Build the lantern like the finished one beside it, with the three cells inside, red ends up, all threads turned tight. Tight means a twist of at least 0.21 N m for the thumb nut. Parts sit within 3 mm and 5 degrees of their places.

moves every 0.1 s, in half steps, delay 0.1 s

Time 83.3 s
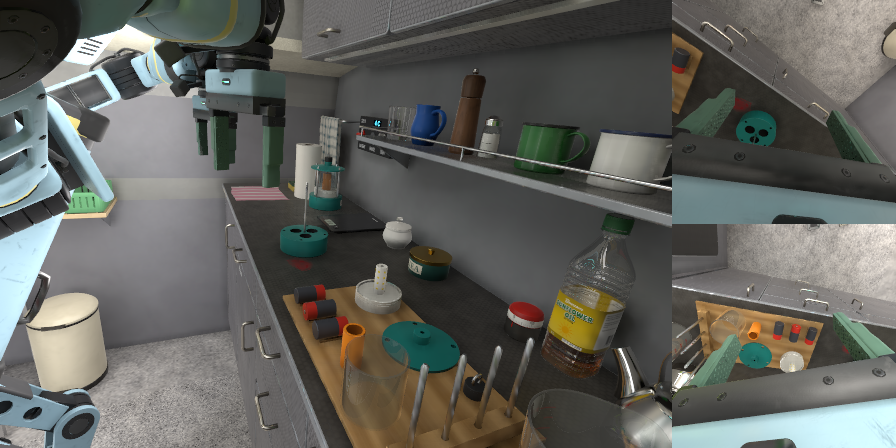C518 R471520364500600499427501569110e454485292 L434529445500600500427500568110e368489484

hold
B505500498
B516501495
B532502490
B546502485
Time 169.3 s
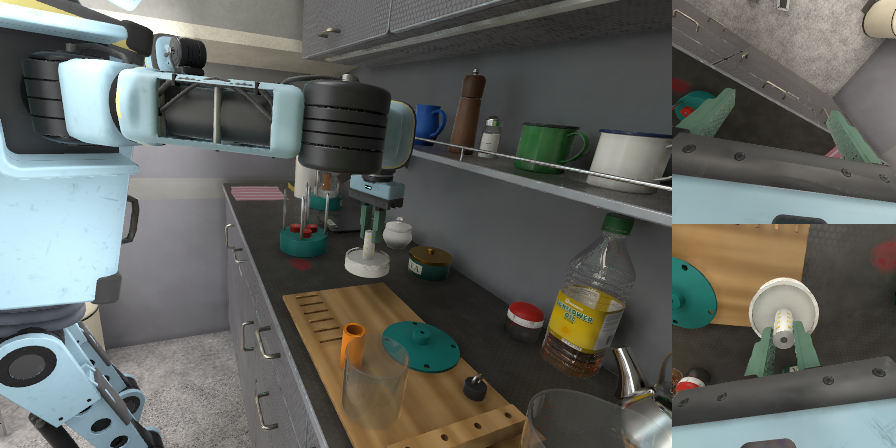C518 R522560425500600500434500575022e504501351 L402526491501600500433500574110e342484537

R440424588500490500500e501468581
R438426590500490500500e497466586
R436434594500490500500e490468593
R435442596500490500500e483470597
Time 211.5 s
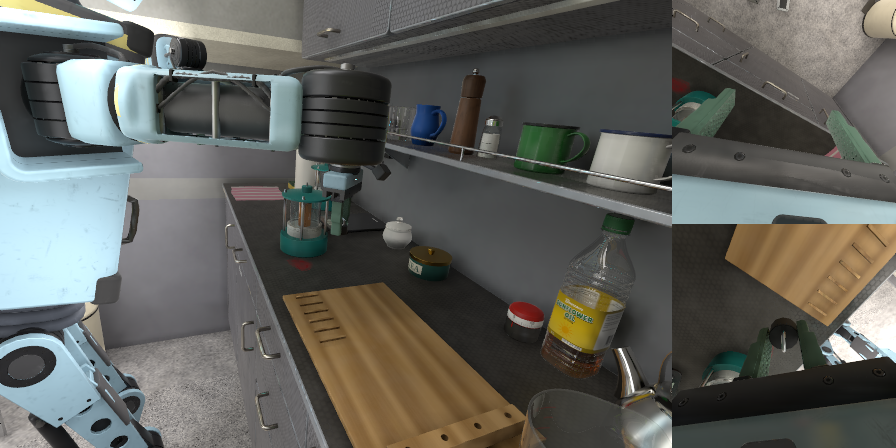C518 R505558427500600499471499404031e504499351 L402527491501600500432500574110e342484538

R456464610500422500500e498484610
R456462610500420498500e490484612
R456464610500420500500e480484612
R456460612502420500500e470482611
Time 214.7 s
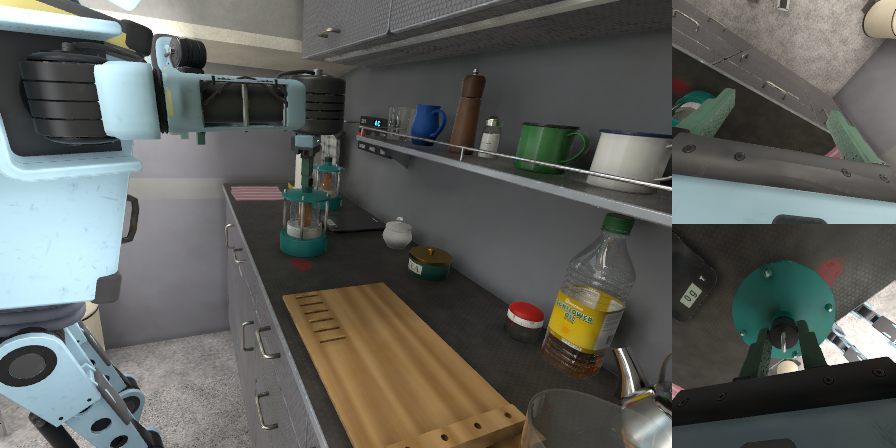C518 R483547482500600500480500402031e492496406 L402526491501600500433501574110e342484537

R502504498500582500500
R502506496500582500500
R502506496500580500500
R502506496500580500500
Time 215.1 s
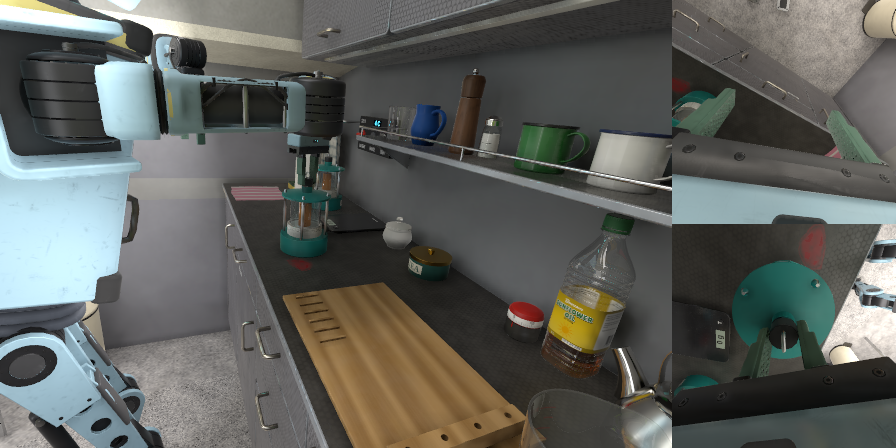C518 R483547482500600500429500430031e492497406 L402526491501600500433501574110e342484537

R500506496500582500500
R500504496500580500500
R500506496500580500500
R500506496500580500500
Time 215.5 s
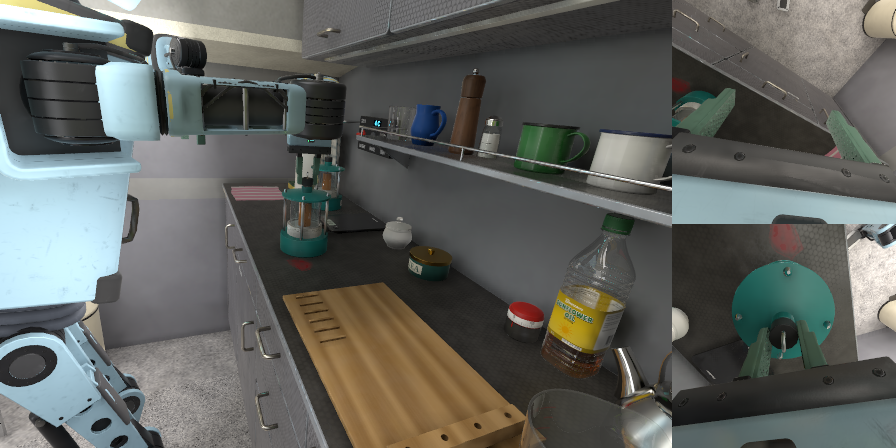C518 R483547482500600500402500481031e492498406 L402526491501600500433501574110e342484537

R500504496500580500500
R500504496500582500500
R500506498500582500500
R498506498500580500500
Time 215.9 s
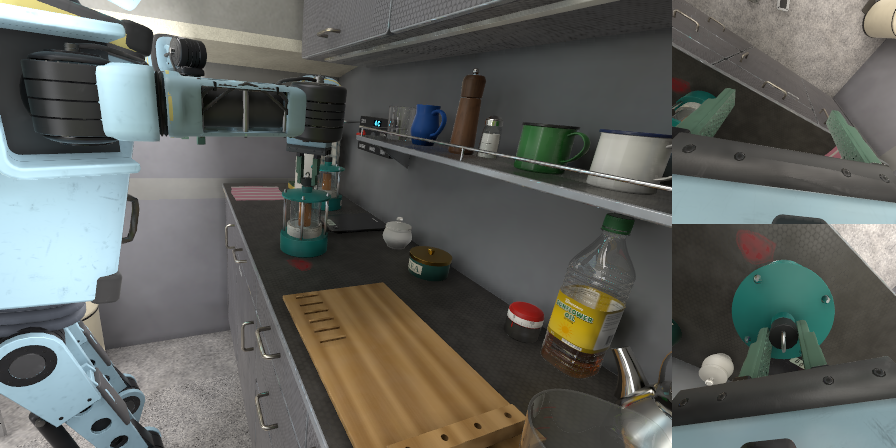C518 R484547482500600500408500540031e492499406 L402526491501600500433501574110e342484537

R498506496500580500500
R498504496500580500500
R498504498500580502500
R498506498500580502500
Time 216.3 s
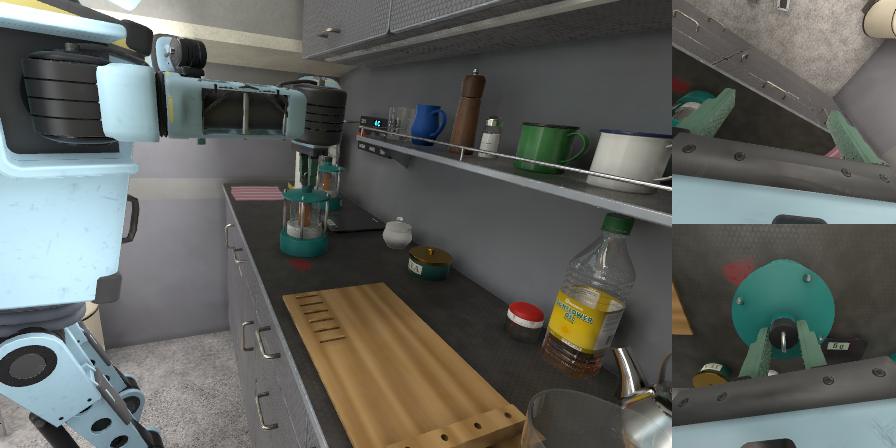C518 R484547482500600500446500584031e492500406 L402526491501600500433501574110e342484537

R496506498500580500500
R496504498500580500500
R498506498500580502500
R498506498500580502500
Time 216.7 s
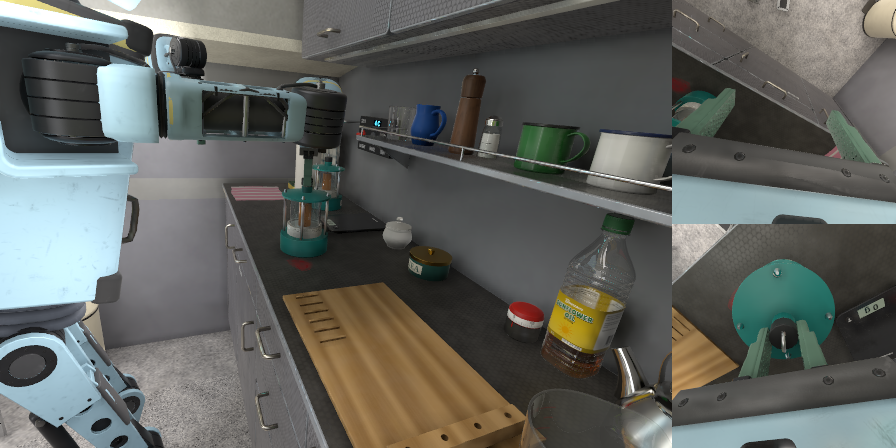C518 R484547482500600500502500600031e492501406 L402526491501600500433500574110e342484537

R496504498500580500500
R496504500500580500500
R498504500500580500500
R498504500500580500500
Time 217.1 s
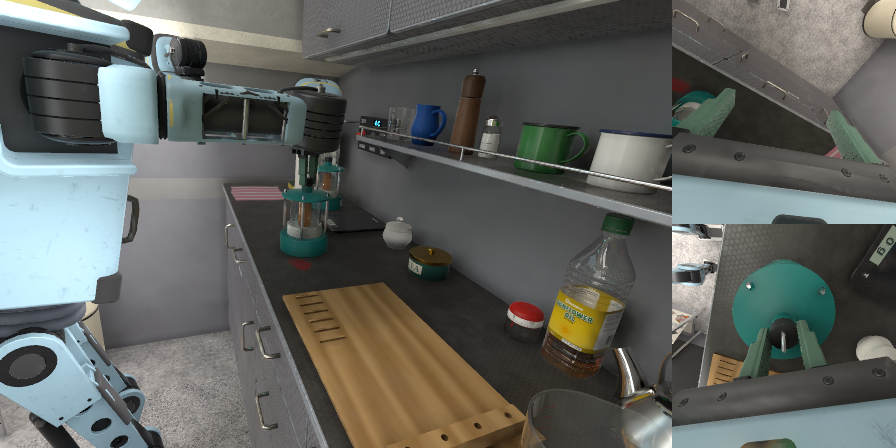C518 R484548482500600499557500582031e492503407 L403526491501600500433500574110e342484537

R498504500500580500500
R498504500500558500500
R498504500500526500500
hold
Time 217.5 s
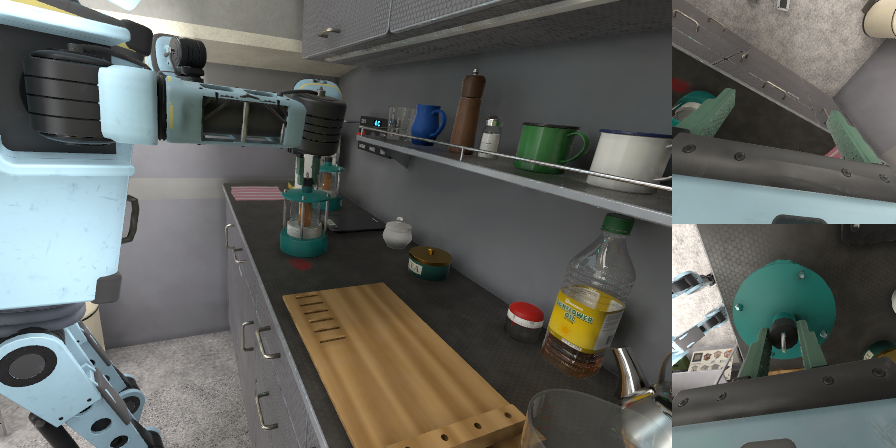C518 R484548482500600499588500547031e491504407 L402526491501600500433500574110e342484537

hold
R498504500500474500510
R498502500500446500508
R500500500500416500500e502492498
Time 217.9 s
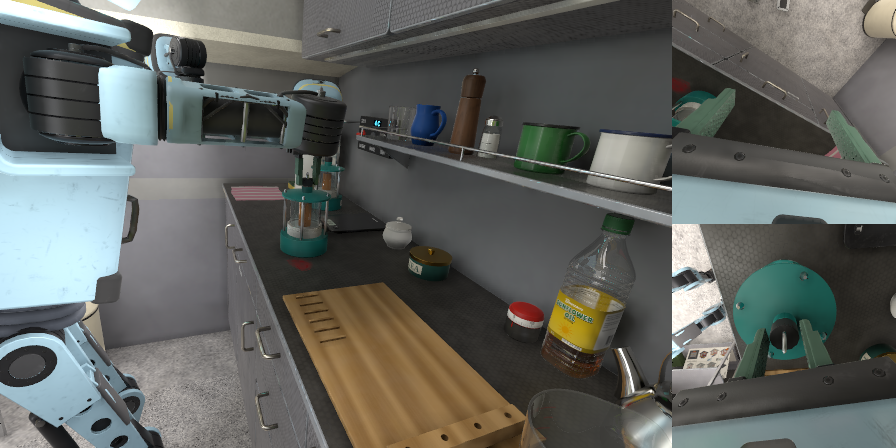C518 R483548482500600499582500557041e491504407 L402526491501600500433500574110e342484537

R502498500500394500500
R500500500500384500500
R500500500500382500500
R500500500500380500500e502494498
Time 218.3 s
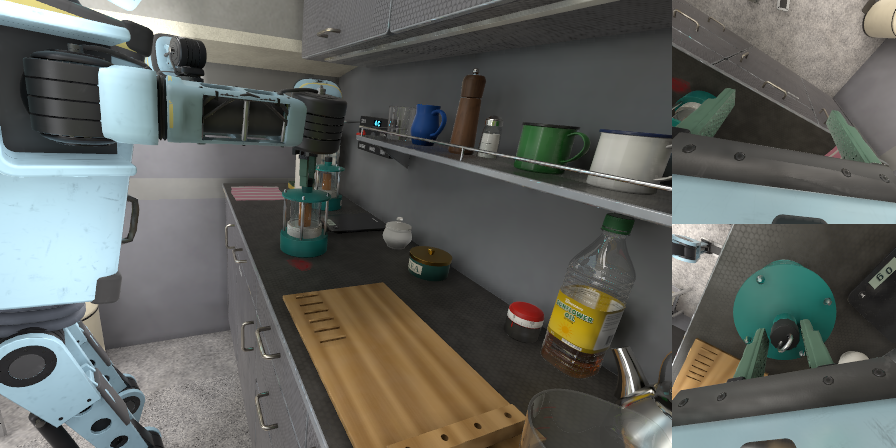C518 R484548482500600500519500598039e492503407 L402526491501600500433500574110e342484537

R500500500500380500500
R500500500500380500500
R500500500500382500500
R500502500498382500500e498494502
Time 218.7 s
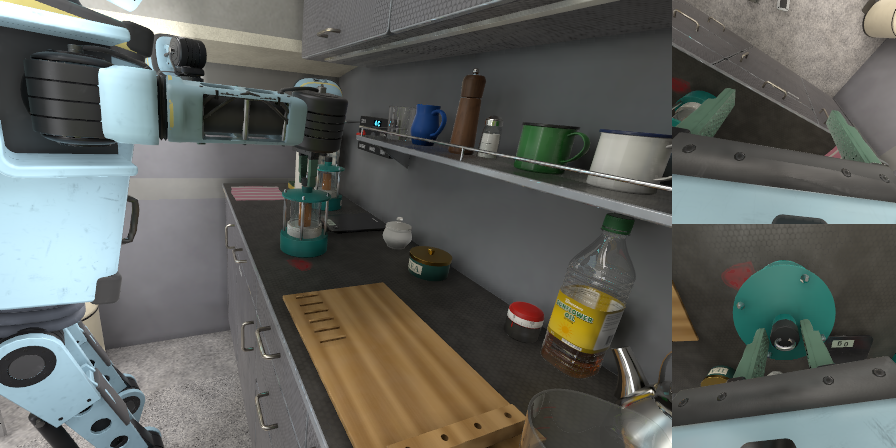C518 R484548482500600500436500577039e492503406 L402526491501600500433501574110e342484538

R500502500498380500500
R500500502500380500500
R500500500500382500500
R500500500500382500500e502494500
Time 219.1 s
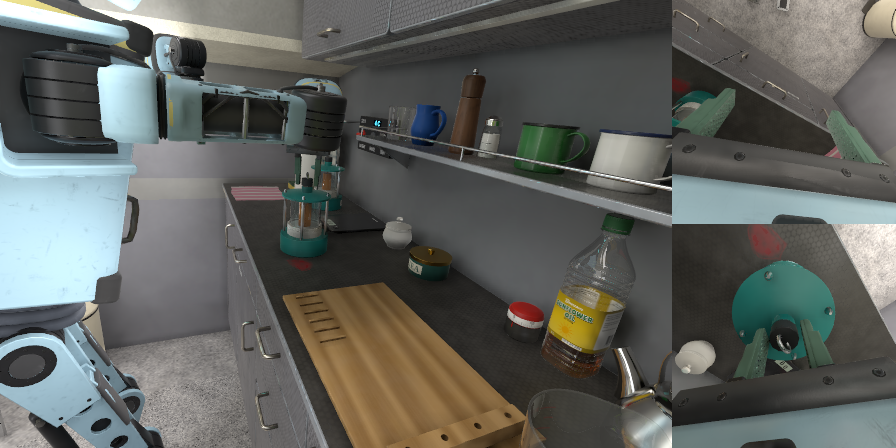C518 R484548482500600500400500500039e492502406 L402526491501600500433501574110e342484537

R500500500500380500500
R500500500500382500500
R500500500500380500500
R500502500500380500500e500494500
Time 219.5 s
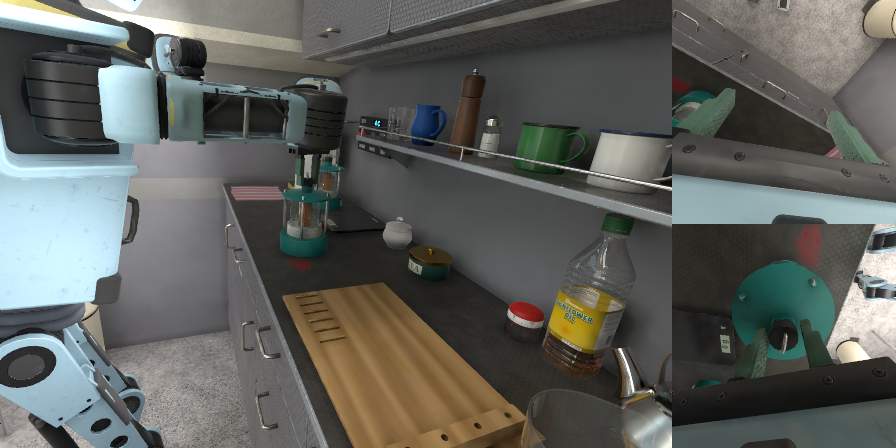C518 R484548482500600500436500423039e492502406 L402526491501600500433501574110e342484538

R500500500500382500500
R502498500500382498500
R500502500500382500500
R500502500500380500500e500496498
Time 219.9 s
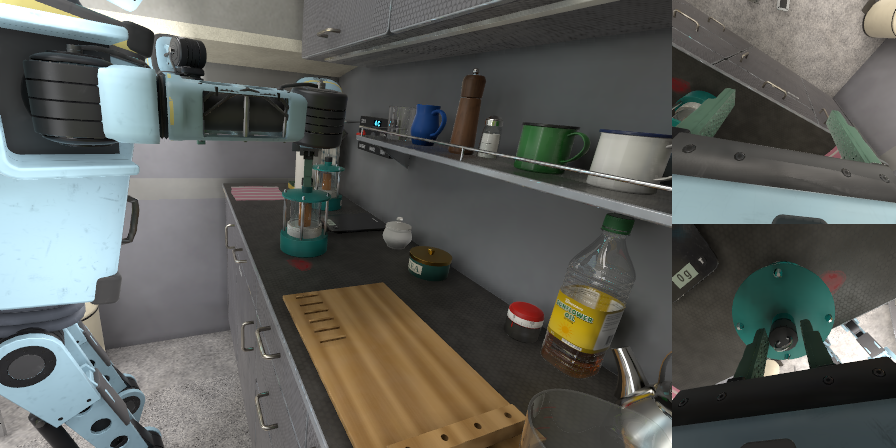C518 R484548482500600500519500402039e492501406 L402526491501600500433500574110e342484538

R500500500500380500500
R500498500500380500500
R498502500500386500500
R500500500500406500500
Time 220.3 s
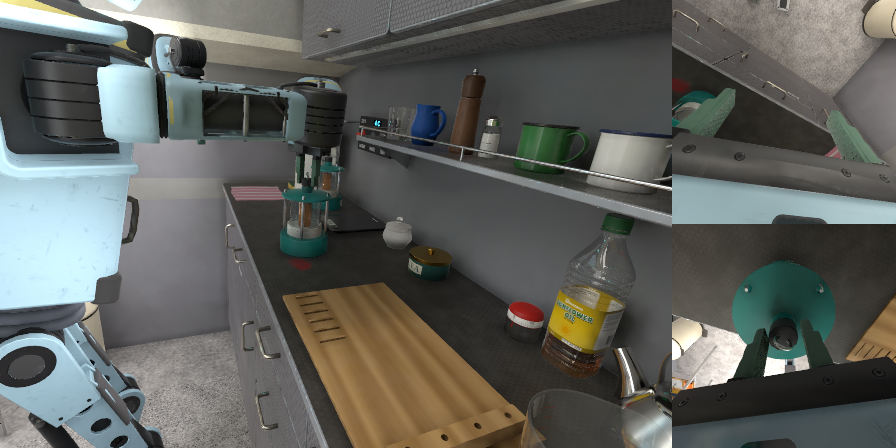C518 R484548482500600499587500452039e492501406 L402526491501600500433500574110e342484538

R500500500500434500488e500494498
R500500500500488500500
R500500500500538500500
R500500500500580500500
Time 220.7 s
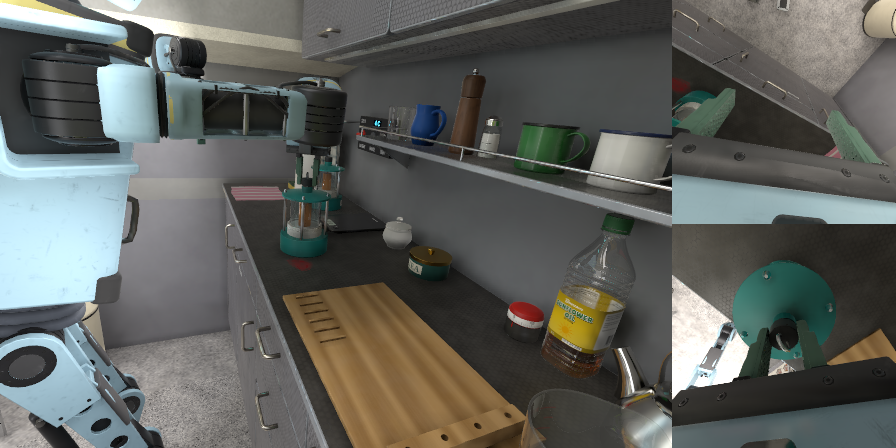C518 R484548482500600500598500480031e492500406 L402526491501600500433500574110e342484537

R500500500500606500500
R500500500500618500500e500498498
R502500500500620500500
R502500500500620500500
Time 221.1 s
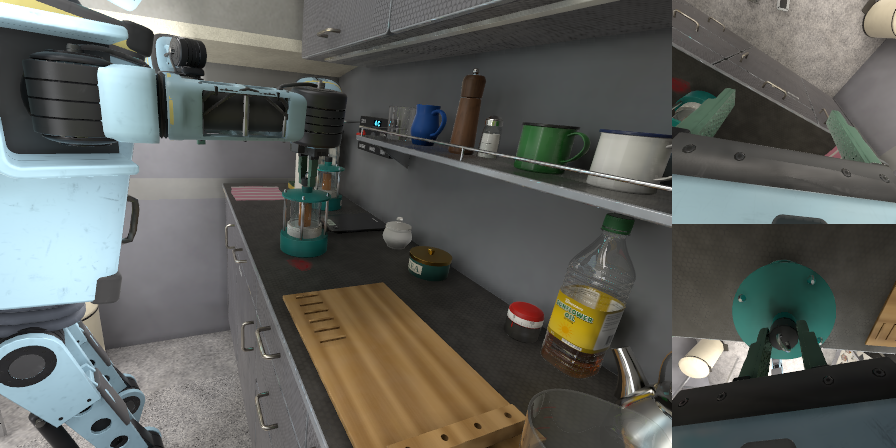C518 R483548482500600499557500418031e492501406 L402526491501600500433501574110e342484537

R502500500500620500500e502500498
R502500498500620500500
R502500498500620500500
R502500498500618500500e500500498
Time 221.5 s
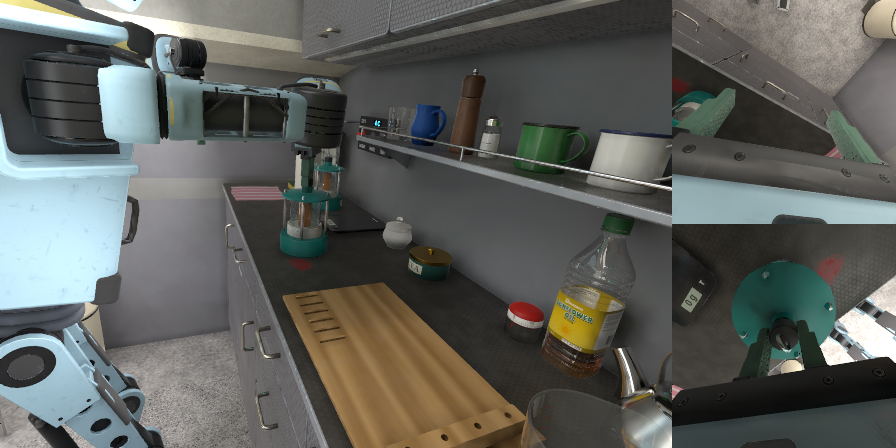C518 R483548482499600500472499404031e492501407 L402526491501600500432501574110e342484538

R502500498500618500500
R502500498500620500500
R500500498500620500500
R500500498500620500500e500498500
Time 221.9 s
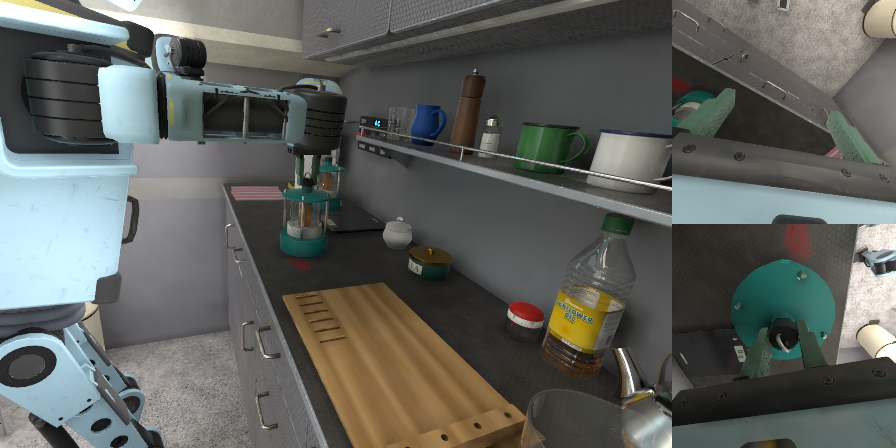C518 R484548482499600500408499460031e492502406 L402526491501600500433501574110e342484538

R500500498500620500500
R500500498500618500500
R500500498500620500500e500502500
R500500498500620500500
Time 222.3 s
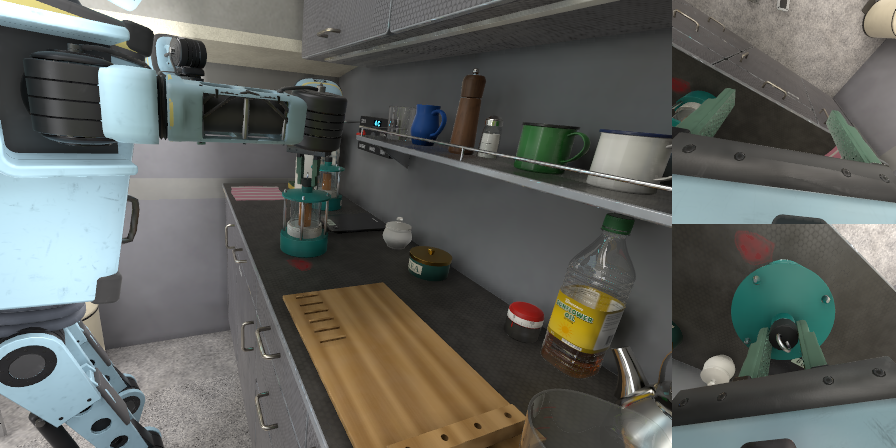C518 R484548482500600500411500545031e492502406 L402526491501600500433501574110e342484537

R498500498500620500500
R498500498500620500500e500500500
R498500498500620500500
R498500498500618500500
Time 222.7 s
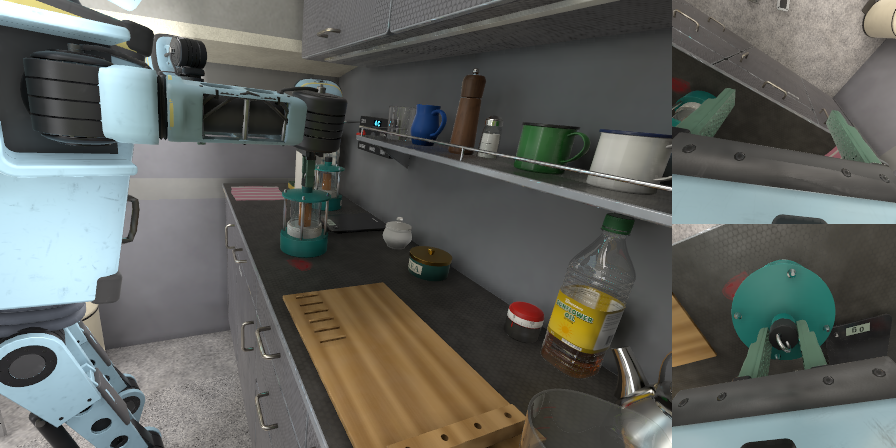C518 R484548482500600500478500598031e492503406 L403526491501600500433500574110e342484537

R498500498500620500500e502502500
R498500498500618500500
R498500500500614500500
R498500500500594500500
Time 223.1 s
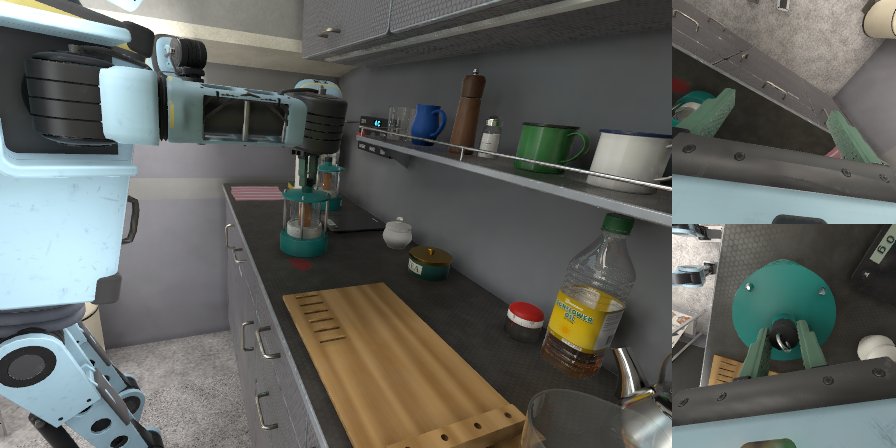C518 R484548482500600500561500579031e492503407 L402526491501600500433501574110e342484538

R498500500500570500500e500500498
R498500500500538500500
hold
hold
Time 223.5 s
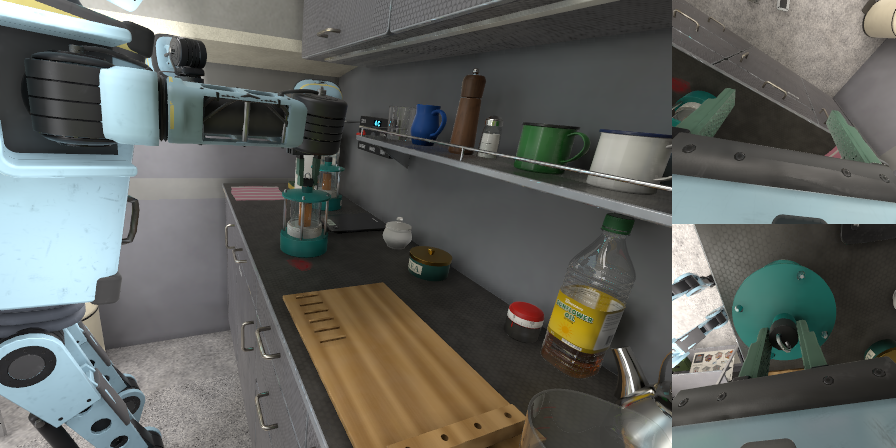C518 R484548482500600499588500547031e492504407 L402526491501600500433500574110e342484538

R498500500500476500510
R498500500500446500508
R500500500500416500500
R502500500500394500500
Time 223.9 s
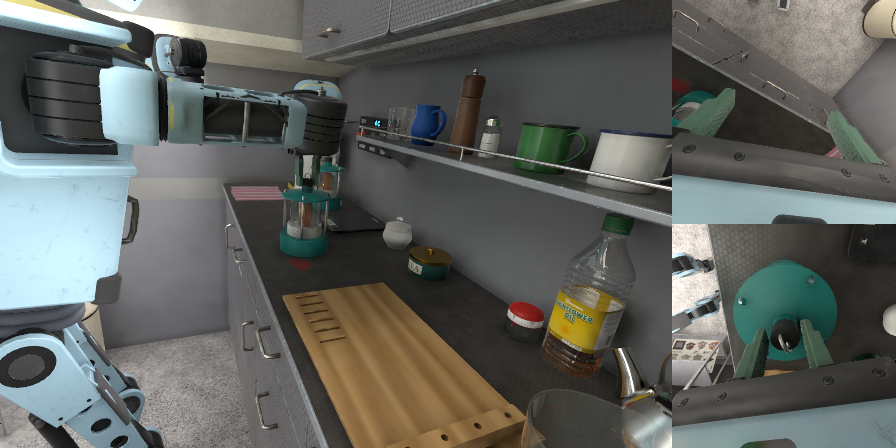C518 R483548482500600500573500568039e492504407 L402526491501600500433500574110e342484538

R502500500500384500500e500492498
R500500500500380500500
R500498500500382500500
R500502500500382500500
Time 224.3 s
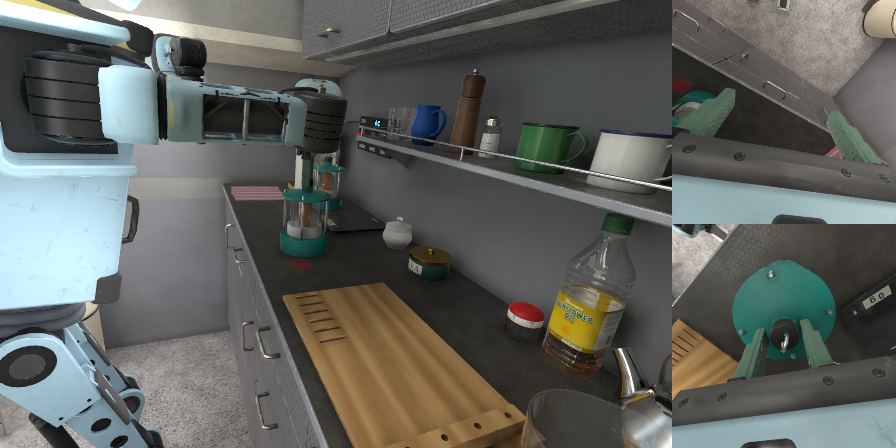C518 R484548482500600500496500600039e492503406 L402526491501600500433500574110e342484537

R500500500500382500500e500494500
R500500500500380500500
R500500500500380500500
R500502500498380500500
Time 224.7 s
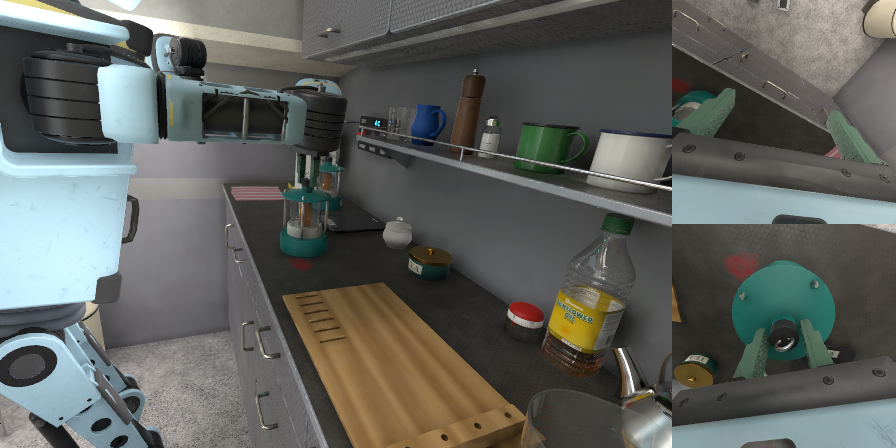C518 R484548482500600500421500561039e492502406 L402526491501600500433500574110e342484537

R500500500500380500500e500492500
R500498500500382500500
R500498498500382498500
R500500500500382498500
